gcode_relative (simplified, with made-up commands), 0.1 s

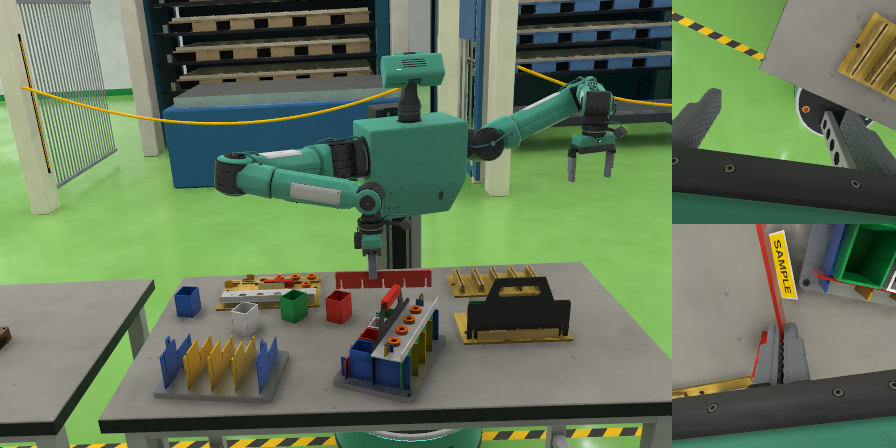R 474 -264 150, 0 0 -100, 95 -31 0, 2. L 377 438 311, 0 0 -100, 0 -100 0, 110. Base. Camera 1841 -678 815, -91 21 -34, 25 97 -5

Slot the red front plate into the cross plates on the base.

T1 G91 G1 X-1.2 Y-23.2 Z0.5 A0.0 B0.0 C-0.3 S0.0
